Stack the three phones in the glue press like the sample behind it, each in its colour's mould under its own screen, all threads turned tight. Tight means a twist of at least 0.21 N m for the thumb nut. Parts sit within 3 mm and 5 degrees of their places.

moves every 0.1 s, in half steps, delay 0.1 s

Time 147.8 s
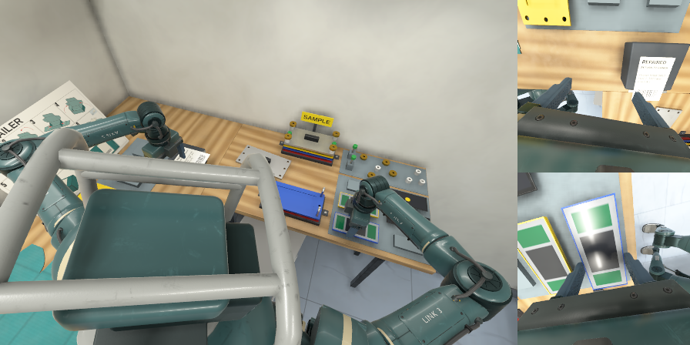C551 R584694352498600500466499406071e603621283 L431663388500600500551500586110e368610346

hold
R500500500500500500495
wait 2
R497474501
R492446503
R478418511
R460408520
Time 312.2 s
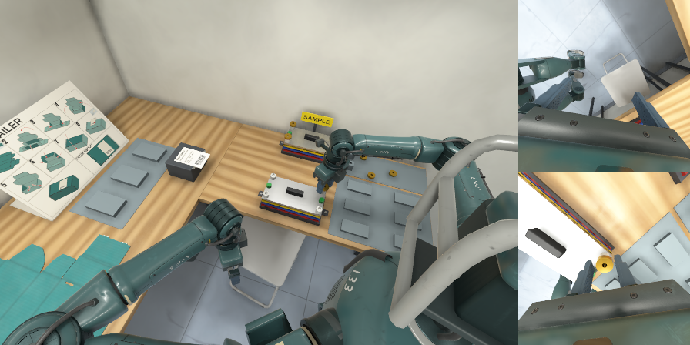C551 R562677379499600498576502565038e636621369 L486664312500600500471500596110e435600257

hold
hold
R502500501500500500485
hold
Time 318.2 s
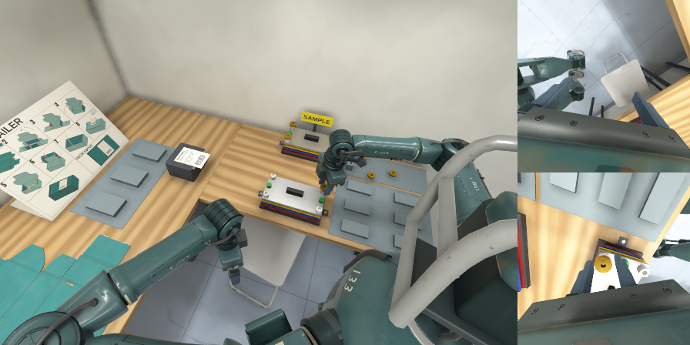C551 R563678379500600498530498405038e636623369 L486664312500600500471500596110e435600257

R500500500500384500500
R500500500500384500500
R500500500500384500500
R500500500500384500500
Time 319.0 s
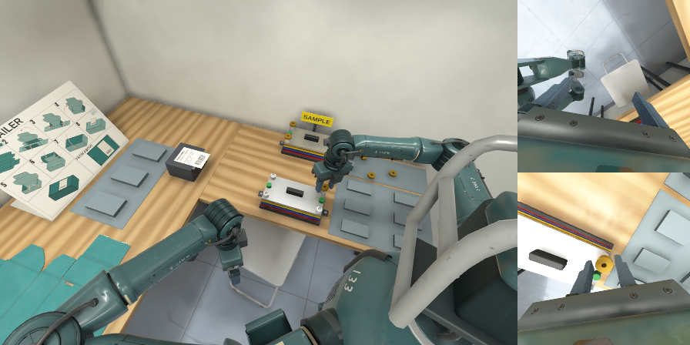C551 R563678379499600498592501540038e636622369 L486664312500600500471500596110e435600257

R500500500500422500500
R500500500500466500500
hold
hold
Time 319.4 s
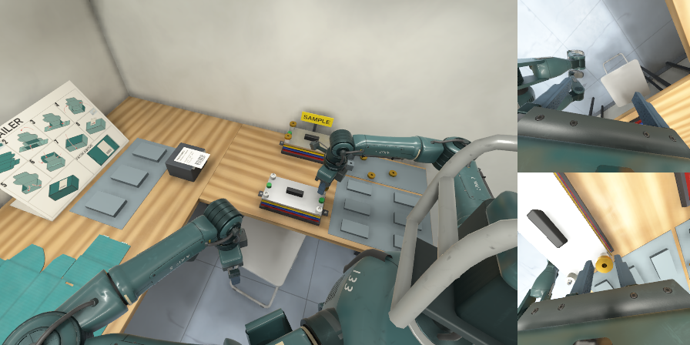C551 R562678379499600498565502576038e636621369 L486664312500600500471500596110e435600257

R500500500500500500485
hold
hold
hold
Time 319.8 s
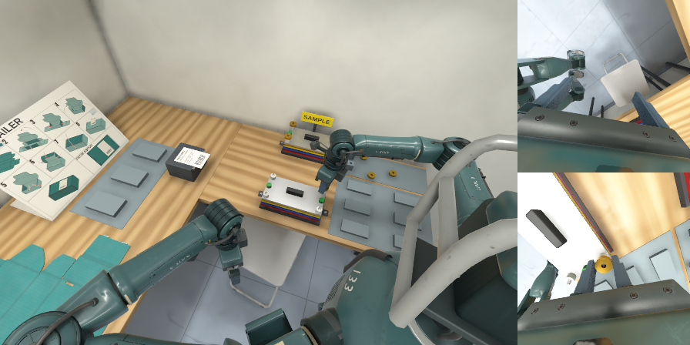C551 R563678379499600498564502576029e636621369 L487664312500600500471500596110e435600257

R498500499500504500500
R498500499500538500493
R498500499500582500504
R498500499500608500500
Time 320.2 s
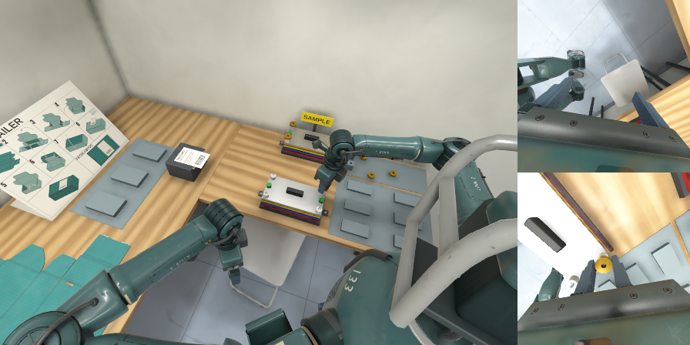C551 R563678379499600498577502563029e636622369 L487664312500600500471500596110e435600257

R498500499500616500500
R498500499500616500500e502494501
R498500499500616500500
R498500499499616502500
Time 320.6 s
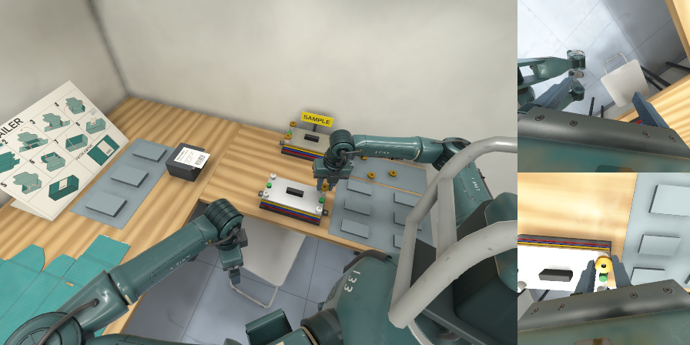C551 R563678379499600498600501496029e636622369 L487664312500600500471500596110e435601257

R498500499499616502500
R498500499499616502500
R498500499500616500500
R499500497500616500500
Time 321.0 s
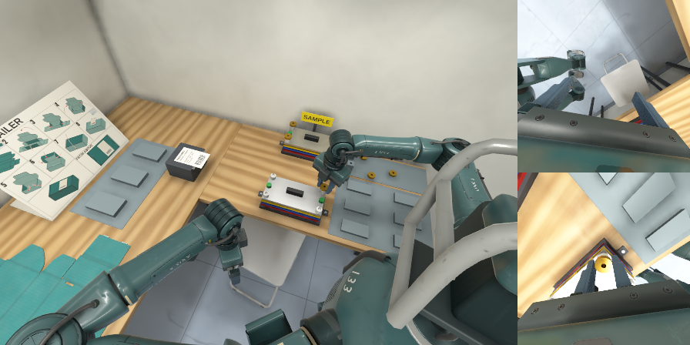C551 R563678379500600498556499417029e636622369 L486664312500600500471500596110e435601256

R499500497499616502500e503498499
R499500497499616502500
R499500497500616500500
R499500497500616500500
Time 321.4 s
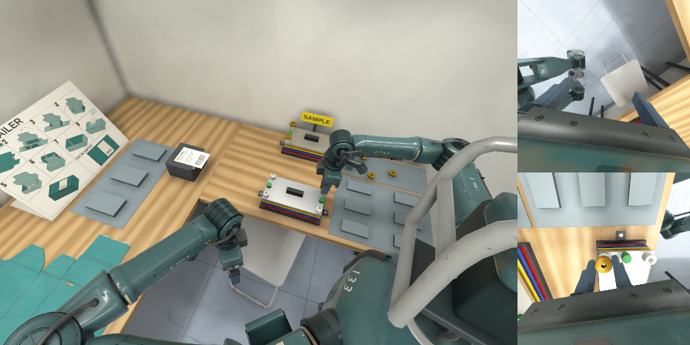C551 R563678379499600498476498403029e636622369 L486664312500600500471500596110e435601257

R499500497500616500500
R499500497500616500500
R499500497500616500500e500500500
R499500497500616500500
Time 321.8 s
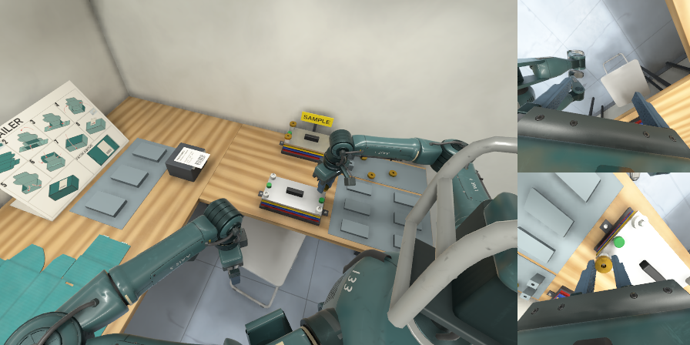C551 R563678379499600498412499453029e636624369 L487664312500600500471500596110e435601257

R499500497500616500500
R499500497499616502500
R499500497499616502500e500498500
R499500497500616500500
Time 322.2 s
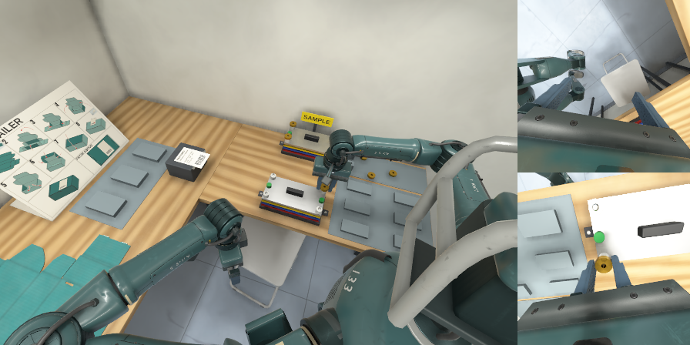C551 R563678379499600498403500524029e636624369 L486664312500600500471500596110e435600257

R499500497500616500500
R499500497499616502500
R499500497499614502500
R499500497500578500500
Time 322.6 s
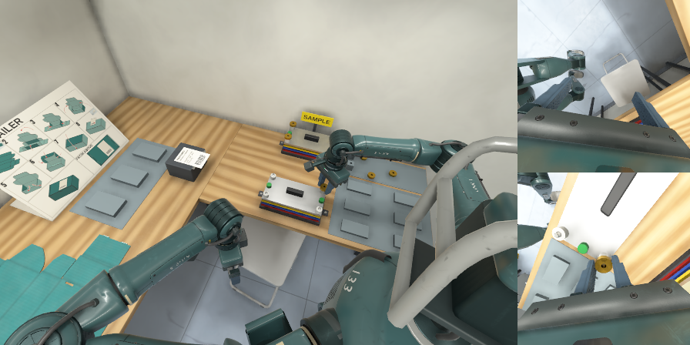C551 R563678379499600498463501593029e636624369 L486664312500600500471500596110e435601257

R499500497500534500500
hold
hold
R499500497500498500510
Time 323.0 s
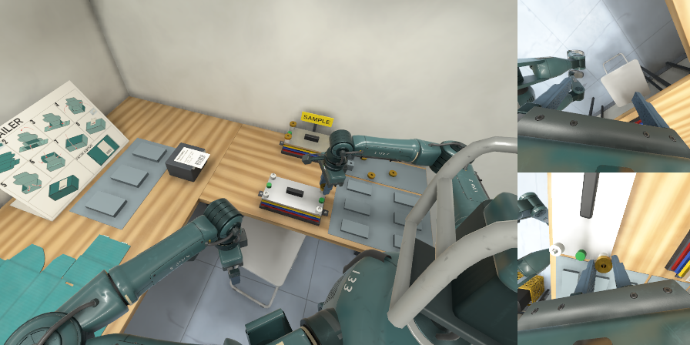C551 R563678379500600498487502599029e636625369 L486664312500600500471500596110e435601257

R499500497500498500509
hold
hold
R499500502499498502500
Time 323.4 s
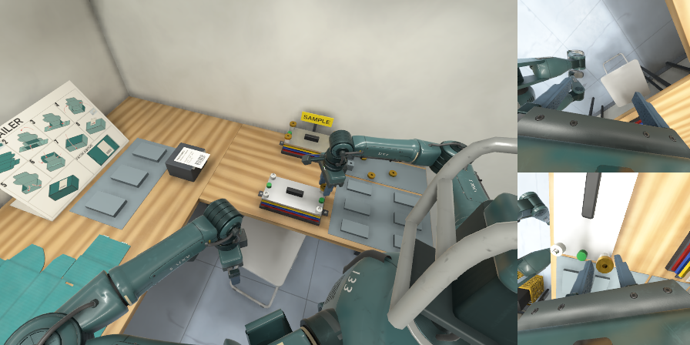C551 R563678379500600498486502599038e636625369 L486664312500600500471500596110e435601256

R499500502500462500500
R500500500500418500500e502488501
R500500500500392500500
R502498501500386500500
